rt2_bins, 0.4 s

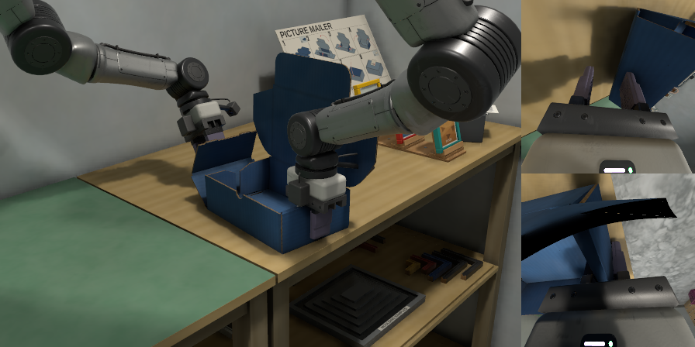R 282 -264 25, 0 0 -100, -59 -81 -1, 16. L 465 -13 71, -31 -43 -85, -50 -69 53, 44. Base. Camera -616 -434 488, 89 26 -37, 28 -96 -2

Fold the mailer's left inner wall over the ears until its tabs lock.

0 128 128 128 128 128 128 212 107 99 137 128 128 128 135 128 128 128
